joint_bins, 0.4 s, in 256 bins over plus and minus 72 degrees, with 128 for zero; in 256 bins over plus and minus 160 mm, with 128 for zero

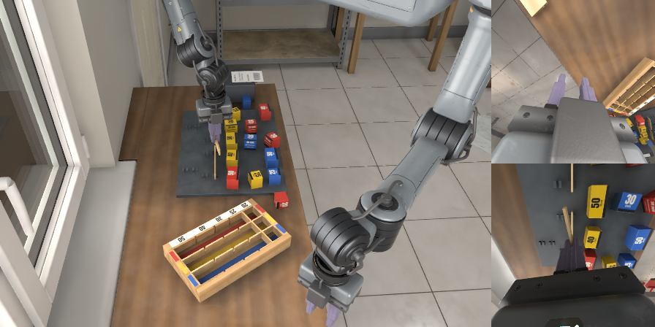R joints 26 73 -104 113 -16 -38 51, 118 -357 111, 0 0 -100, -80 60 0, 3. L joints 5 -2 1 92 -21 -97 20, 460 213 204, 0 0 -100, 0 -100 0, 30. Torso joints 622. Base. Camera 895 374 946, -59 -46 -66, -63 78 1

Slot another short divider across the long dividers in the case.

139 101 138 124 91 117 147 0 128 128 128 128 128 128 128 82 128 128 128 128
